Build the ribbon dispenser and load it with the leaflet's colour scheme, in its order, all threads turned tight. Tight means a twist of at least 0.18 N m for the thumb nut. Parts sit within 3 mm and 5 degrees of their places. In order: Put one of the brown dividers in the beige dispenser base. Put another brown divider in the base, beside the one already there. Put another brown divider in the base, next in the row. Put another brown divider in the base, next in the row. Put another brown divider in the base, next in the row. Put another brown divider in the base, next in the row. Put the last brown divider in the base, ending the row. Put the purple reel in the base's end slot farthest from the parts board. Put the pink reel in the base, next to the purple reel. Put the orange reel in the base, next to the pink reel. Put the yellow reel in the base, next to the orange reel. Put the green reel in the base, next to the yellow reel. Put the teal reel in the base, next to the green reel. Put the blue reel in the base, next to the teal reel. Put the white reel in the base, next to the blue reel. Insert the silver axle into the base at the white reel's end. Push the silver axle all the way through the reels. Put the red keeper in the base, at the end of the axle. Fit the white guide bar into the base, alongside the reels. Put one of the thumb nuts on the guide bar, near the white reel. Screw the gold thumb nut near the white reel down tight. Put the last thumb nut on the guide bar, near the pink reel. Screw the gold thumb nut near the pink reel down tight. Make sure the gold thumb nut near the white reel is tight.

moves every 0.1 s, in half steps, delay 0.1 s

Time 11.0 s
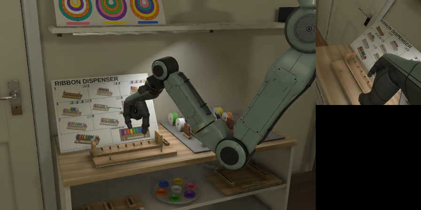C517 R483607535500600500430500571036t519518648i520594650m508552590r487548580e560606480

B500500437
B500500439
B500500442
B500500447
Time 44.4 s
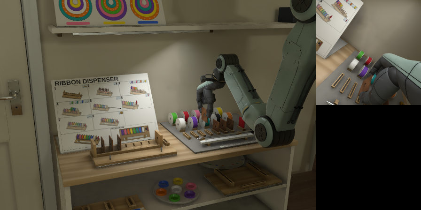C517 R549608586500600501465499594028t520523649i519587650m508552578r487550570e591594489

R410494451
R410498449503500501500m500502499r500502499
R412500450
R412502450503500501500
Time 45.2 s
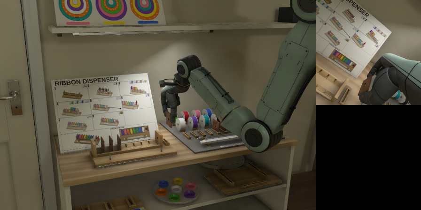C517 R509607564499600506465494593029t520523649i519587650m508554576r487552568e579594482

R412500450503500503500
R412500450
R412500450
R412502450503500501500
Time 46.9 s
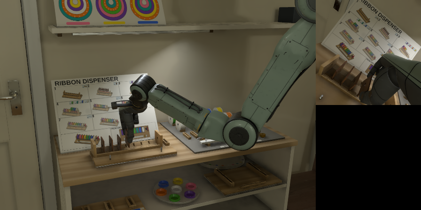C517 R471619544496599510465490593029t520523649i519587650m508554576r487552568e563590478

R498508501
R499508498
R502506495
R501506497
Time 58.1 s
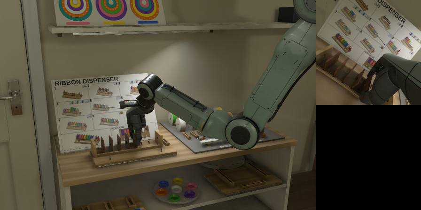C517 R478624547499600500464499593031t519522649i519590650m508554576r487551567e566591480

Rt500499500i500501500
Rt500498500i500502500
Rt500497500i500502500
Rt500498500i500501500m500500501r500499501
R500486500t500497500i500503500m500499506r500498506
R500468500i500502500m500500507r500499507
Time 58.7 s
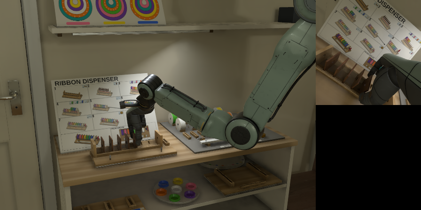C517 R478624547499600500464499593035t519520649i519592650m508554576r487551567e566591480

R505456502t500499500m500500507r500499507
R513454506m500500507r500499506
R538464520m500499506r500499505
R568478536
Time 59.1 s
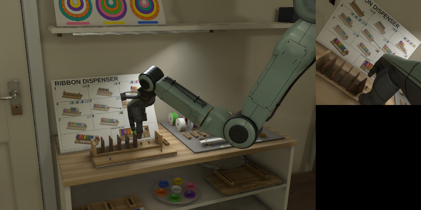C517 R479615548499600501464499593037t519518649i519594650m508553586r487549576e564590481

R586490546
R594498549
R594504549
R592506550
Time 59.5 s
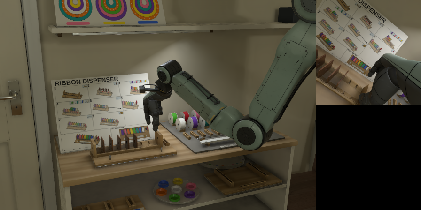C517 R499612558499600500464499593036t519518649i519594650m508553589r487549579e576593482

R594506549
R594504549
R594504549
R594506549
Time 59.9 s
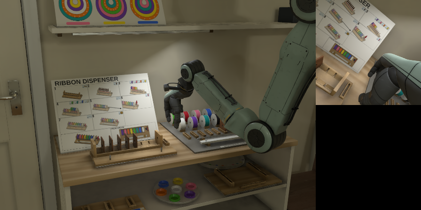C517 R518613568499600500464499593036t519518649i519594650m508553589r487549579e583595482

R593504548501502497500
R592504548
R592506550
R594506549
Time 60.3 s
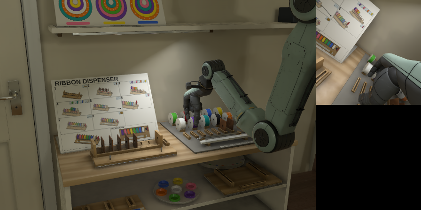C517 R541614580499600500465499594036t519518649i519594650m508553589r487549579e590596484

R593504548
R593504548
R586504546
R576502541499502498500
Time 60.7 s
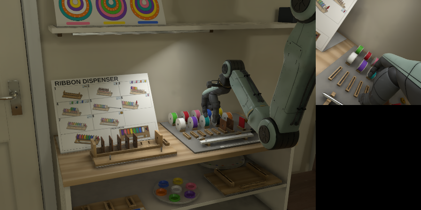C517 R562616591499600500465500594036t519518649i519594650m508553589r487549579e595595489

R556502530
R538502520
R519502510
hold
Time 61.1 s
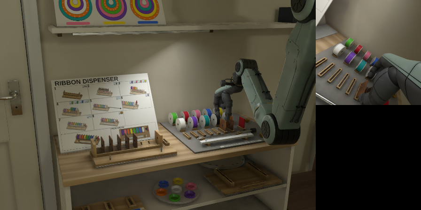C517 R574616597500600500465500594036t519518649i519594650m508553589r487549579e597594492

R500498500
hold
R500500500t500501500i500499500
R500508500
R500520500
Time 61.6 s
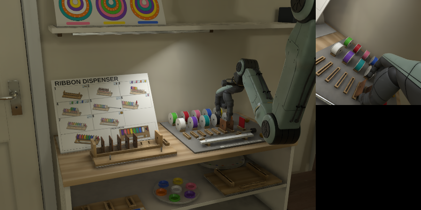C517 R574616597500600500465500594036t519518649i519594650m508553589r487549579e597594492

R500532500
R500538500t500501500i500499500
R500532500t500505500i500495500
R500522500
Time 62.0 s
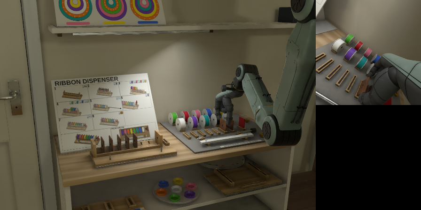C517 R574623597500600500465500594035t519519649i519593650m508553589r487549579e598595490

R500512500t500505500i500495500
Rt500501500i501498500
Rt500506499i501494499m500500499r500500499
Rt501511498i502489498m500500496r500500496
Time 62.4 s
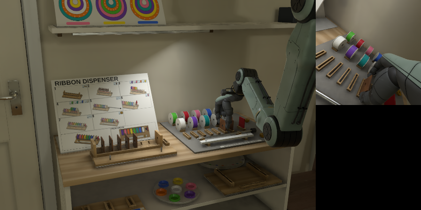C517 R574625597500600500465500594030t519522649i519590650m508553589r487549579e598595489

Rt501513498i501488498
R500492500m500500496r500500496
R500482500t501513498i501487498m500500496r500500497
R497458499m500500496r500500497
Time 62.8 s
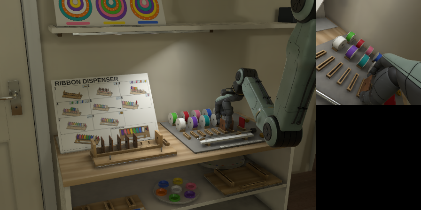C517 R574624597500600500465500594028t519523649i519588650m508553584r487549574e598595490

R495434498m500500496r500501497
R478430487
R454440475501498502500m500500496r500501497
R432458462503498501500
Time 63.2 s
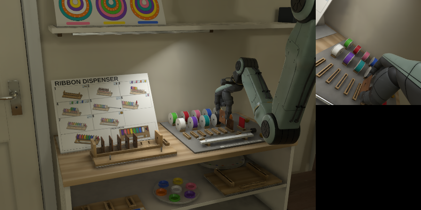C517 R570611595500600501465499594028t519523649i519588650m508553580r487550571e596594492

R416478453m500501497r500501497
R410492449503500501500
R410498449
R410500449501500502500
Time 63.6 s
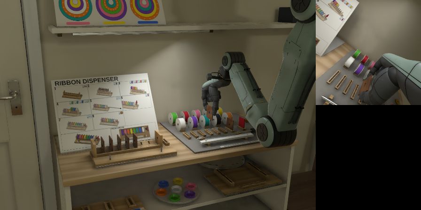C517 R552607585499600503465497594029t519523649i519588650m508554576r487551568e591595487

R410500449501500502500
R410502451503500501500
R410502451503500503500
R410500449503498503500
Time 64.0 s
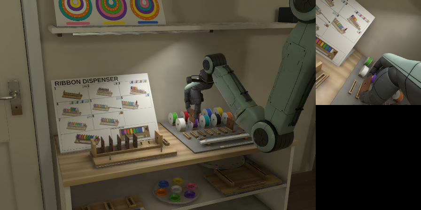C517 R534607575499600505466495594029t519523649i519588650m508554576r487551567e587596483

R410500449
R410500449501500502500
R408500450503500503500
R408500452
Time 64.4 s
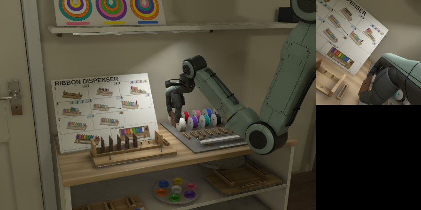C517 R511607563498600507466493594029t519523649i519588650m508554576r487551567e580595480

R412500450503500501500
R416506453
R421518457501498504500
R444534470501498504500
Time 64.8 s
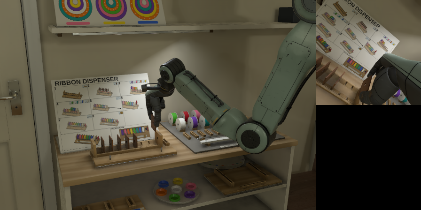C517 R491608552497600509466490593029t520523649i519588650m508554576r487551567e571593479

R473546485
R492544495
R498536501
R501520502
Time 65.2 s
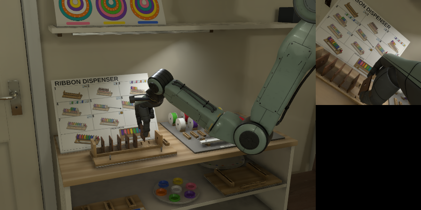C517 R485616549497599510465490593029t519523649i519588650m508554576r487551567e572593477

hold
R500500500
hold
hold
hold
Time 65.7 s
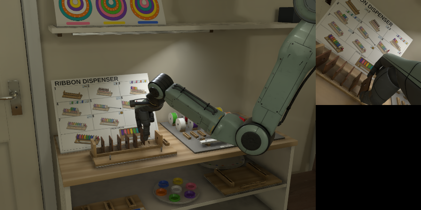C517 R485619549496599510465490593029t519523649i519588650m508554576r487551567e573594477

R502502499
R502506499
R500508500
R501508497
R502508495
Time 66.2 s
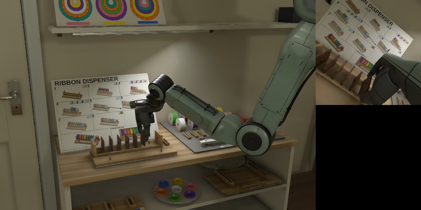C517 R485620549496599510465489593029t519523649i519588650m508554576r487551567e573594476

R501508497498500501500
R499508503495500498500
R498510505490500495500
R497510508488500496500
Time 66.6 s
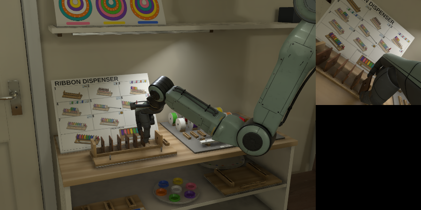C517 R486622549497600508465491593028t520524649i519588650m508554576r487551567e573594477

R497508508490500495500
hold
R501500502497500499500
R500500500
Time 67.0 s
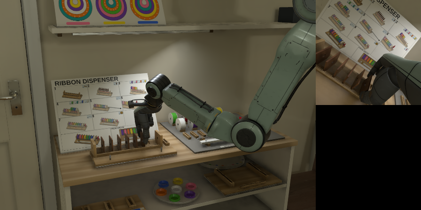C517 R485623550500600501465499594028t520524649i519588650m508554576r487551567e570592480

hold
Rt501510498i501490498r500501500
Rt500504500i500496500
Rt500499500i500501500r500499500
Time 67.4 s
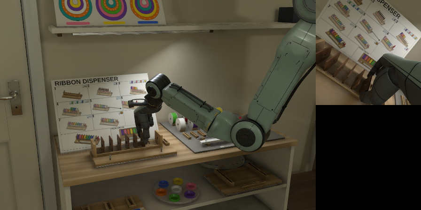C517 R485623550500600500465500594028t520524649i519588650m508554576r487551567e570592480

Rr500499500
Ri500501500
Rt500499500
Rt500498500i500502500
Ri500502500
R500498500i500501500m500500501r500500501
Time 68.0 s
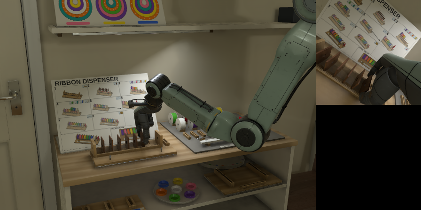C517 R485624550500600500465500594033t519521649i519592650m508554576r487551567e570592480

R500484500t500497500i500502500m500499506r500499506
R501466502m500500507r500497507
R506456504m500500507r500498508
R516456509m500500507r500500506
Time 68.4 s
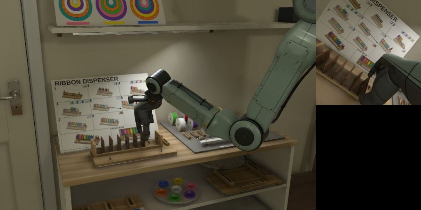C517 R486617550500600501465499594037t519518649i519594650m508553583r487548575e569592481

R543466522m499499506
R572478537r500500502
R588492545m500500502
R594500549r500500501
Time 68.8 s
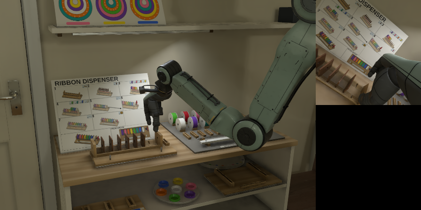C517 R497612556499600500465499594036t519518649i519594650m508552589r487548579e572593482

R594506549
R594506549
R594504549
R594504549
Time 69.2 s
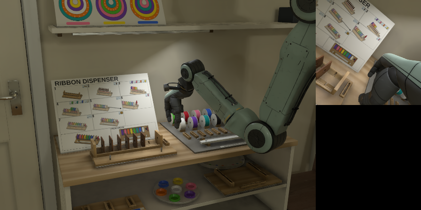C517 R518613567499600500465500594037t519518649i519594650m508553590r487549580e582595482

R594504549
R594506549
R593506548
R594504549
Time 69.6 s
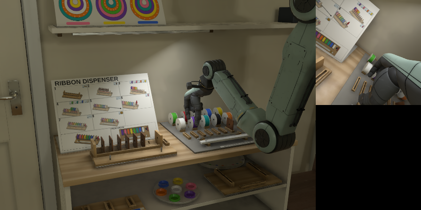C517 R542614579499600500465500594037t519518649i519594650m508553590r487549580e590596483

R596504549
R596504549
R594504549
R592504550
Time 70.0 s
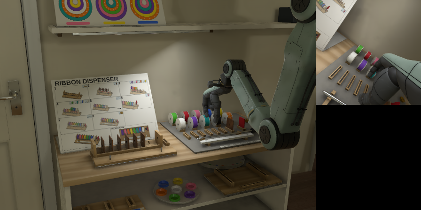C517 R563615590499600500465500594037t519518649i519594650m508553590r487549580e595595488

R586504546
R575504540499502498500
R556502528
R534500517
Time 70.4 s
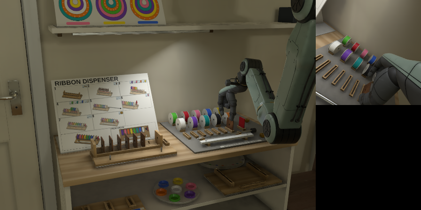C517 R579616598499600499465500594037t519518649i519594650m508553590r487549580e598594493

R516500509
hold
R500500500
hold
Rt500502500i500499500
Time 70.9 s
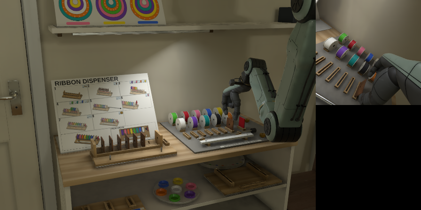C517 R582616600500600500466500594037t519518649i519594650m508553590r487549580e600593495

R500510500
R500520500t500501500
R500532500
R500538500t500501500i500498500
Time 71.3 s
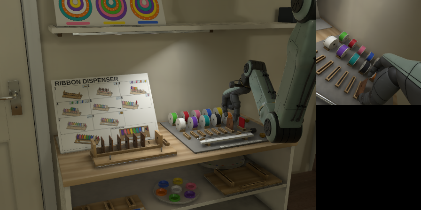C517 R582620600500600500465500594035t519519649i519593650m508553590r487549580e600594493

R500532500t500505500i500495500
R500522500i500495500
R500510500t500505500i500495500
R500504500t500502500i500498500
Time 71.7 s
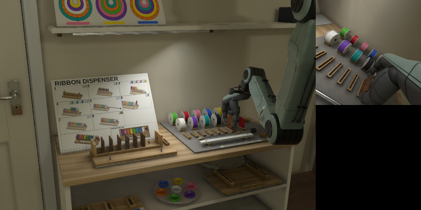C517 R582625600500600500465500594030t519522649i519590650m508553590r487549580e600594492

Rt500506499i501493499m500500498r500500498
Rt501511498i502488498m500499496r500500496
R500498500t501512498i502487498
R500490500t501514498i502486498m500500496r500500496
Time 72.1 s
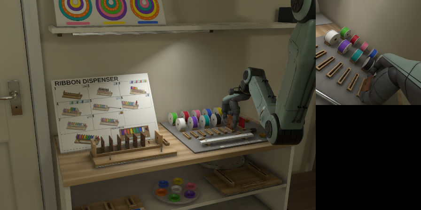C517 R582625600500600500466500594028t520523649i520588650m508552586r487549576e600594492

R500478500m500500496r500500497
R497454499m500500496r500500497
R492432497m500500496r500501497
R473430485502500499500
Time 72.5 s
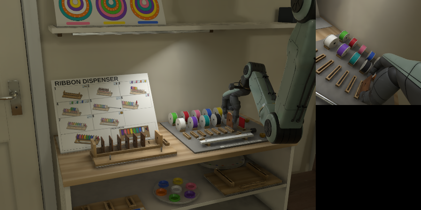C517 R582618600500600500466500594028t520523649i520588650m508552582r487549573e600594493

R448440471m500500496r500501497
R426462458501500502500
R413482452501498502500m500501497r500501497
R408496450503498501500
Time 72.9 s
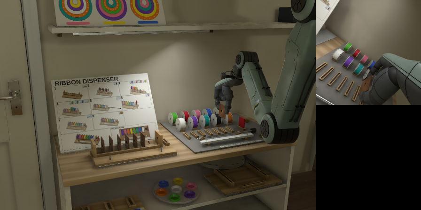C517 R567607592500600502465498594028t520523649i520588650m508552577r487550569e595594491

R407500448503500501500
R407500448503500501500
R407500448
R407500448501500504500
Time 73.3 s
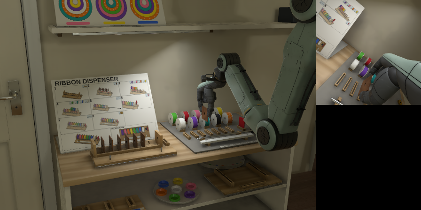C517 R546607580500600504465496594028t520523649i520588650m508553576r487551568e590596484

R408500450503500503500
R408500450
R408500450501498502500
R408500450503498503500
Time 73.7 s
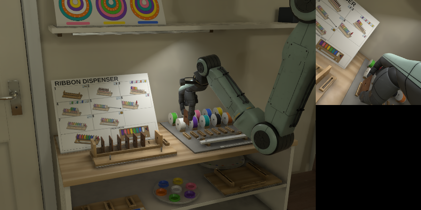C517 R527607570499600506466494594028t520523649i520588650m508553576r487551568e587596481

R408500450
R409500447501500504500
R410502449503500503500
R416504455
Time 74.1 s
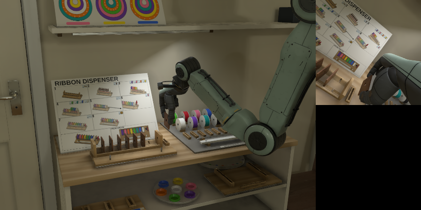C517 R504607558497600509466490593028t520523649i520588650m508553576r487551568e579595479

R429512461
R454534475
R476552488501498502500
R492550497
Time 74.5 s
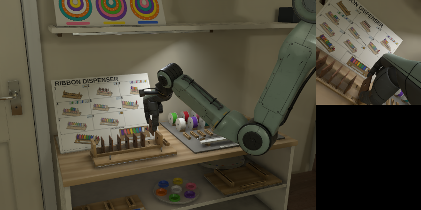C517 R493614552497599510465490593028t520523649i520588650m508553576r487551568e576594477

R500536500
R501518502
Rt502514498i501487498m500501500r499501500
R500500500
